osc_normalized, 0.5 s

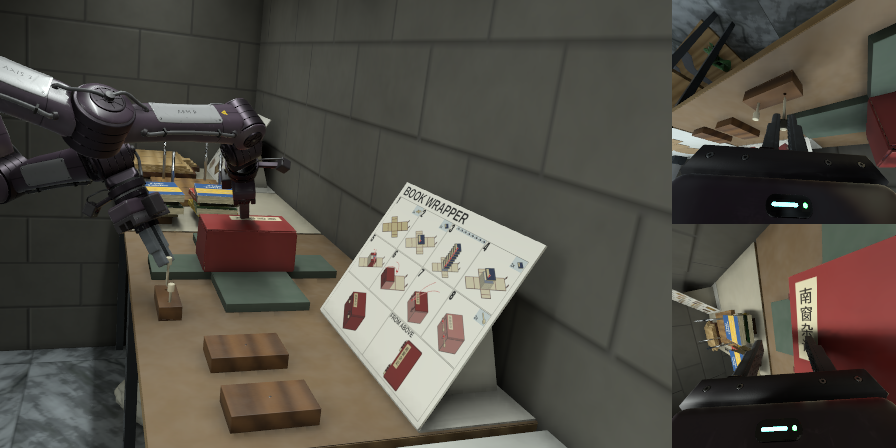R 669 120 149, 21 69 -69, -1 -70 -71, 60. L 478 -109 86, 46 -33 -82, 59 81 0, 10. Base. Camera 364 -1248 457, 35 90 -24, 93 -34 11

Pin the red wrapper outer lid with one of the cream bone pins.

[0.000, 0.000, 0.000, 0.000, 0.000, 0.000, -0.09, 0.019, 0.263, 0.102, 0.182, -0.336, -0.208, 1.00, 0.000, 0.000, 0.000]
